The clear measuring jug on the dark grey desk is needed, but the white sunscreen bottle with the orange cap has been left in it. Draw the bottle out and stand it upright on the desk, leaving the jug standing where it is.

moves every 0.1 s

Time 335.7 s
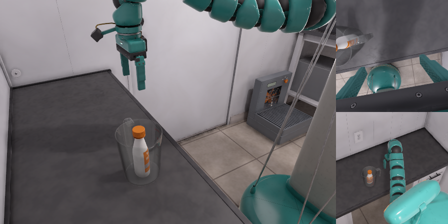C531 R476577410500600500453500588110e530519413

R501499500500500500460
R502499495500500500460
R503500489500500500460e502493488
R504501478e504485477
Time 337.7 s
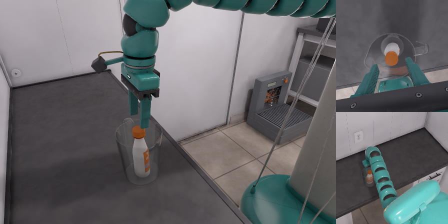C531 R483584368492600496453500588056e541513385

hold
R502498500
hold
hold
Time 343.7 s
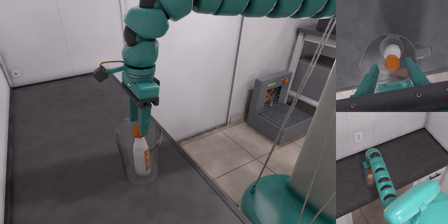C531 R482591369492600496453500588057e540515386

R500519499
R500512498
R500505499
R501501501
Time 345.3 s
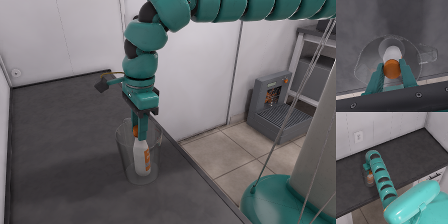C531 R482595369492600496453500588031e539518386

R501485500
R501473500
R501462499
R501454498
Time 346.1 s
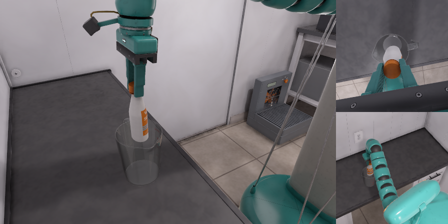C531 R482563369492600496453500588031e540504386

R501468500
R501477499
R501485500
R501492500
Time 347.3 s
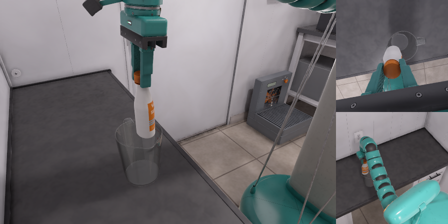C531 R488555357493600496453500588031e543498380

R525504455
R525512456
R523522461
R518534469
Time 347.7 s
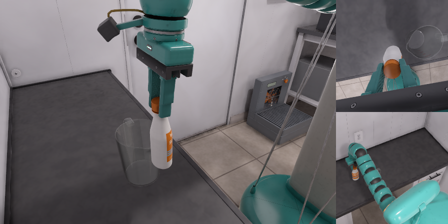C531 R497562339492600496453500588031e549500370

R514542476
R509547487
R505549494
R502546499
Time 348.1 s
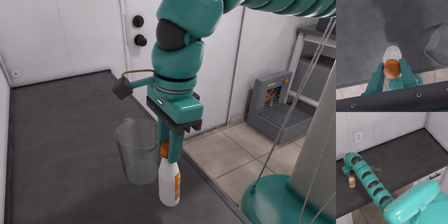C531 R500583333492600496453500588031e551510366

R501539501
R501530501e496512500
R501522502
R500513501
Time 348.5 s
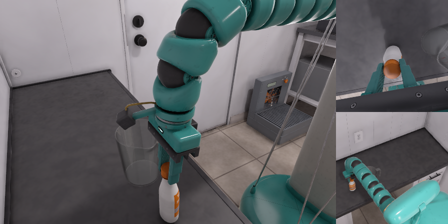C531 R500595333492600496453500588031e550516366

R501508502
hold
R501500501
hold
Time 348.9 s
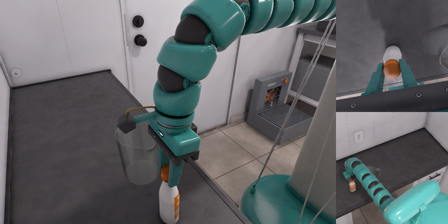C531 R500597333492600496453500588031e550518366

hold
R501501501500500500534
hold
hold
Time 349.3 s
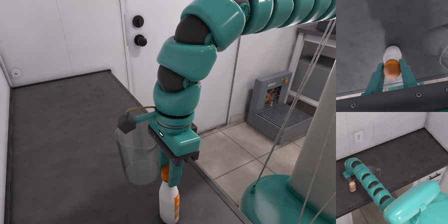C531 R500597333492600496453500588031e549518366

hold
hold
hold
hold
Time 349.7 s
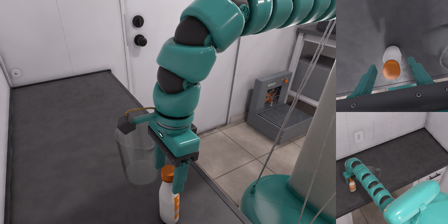C531 R500597333492600496453500588065e549518366

hold
R501495500
R502488501
R503478501
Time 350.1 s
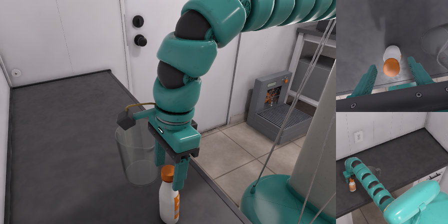C531 R500594334492600496453500588065e550517366

R504466501
R505460501
R504461501
R503469501
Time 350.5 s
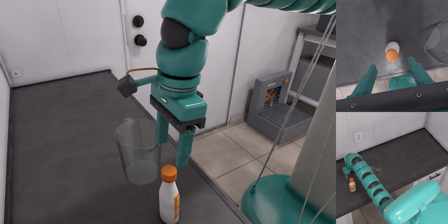C531 R501578334492600496453500588065e553509366

R502479501
R502489501
R501495501
hold
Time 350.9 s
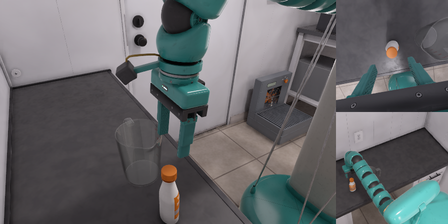C531 R502575334493600496453500588065e554506366

hold
hold
hold
hold
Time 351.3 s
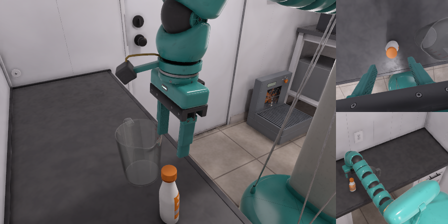C531 R502575334492600496453500588065e554506366

hold
R501499500
hold
hold
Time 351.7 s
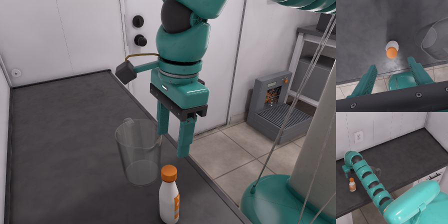C531 R502575334492600496453500588065e554506366

hold
hold
hold
hold
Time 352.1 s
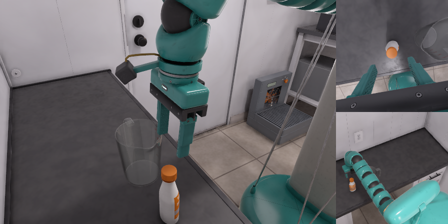C531 R502575334492600496453500588065e554506366

hold
hold
hold
hold
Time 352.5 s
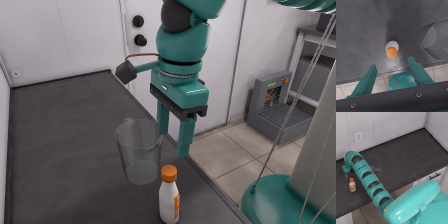C531 R502575334492600496453500588065e554506366

done
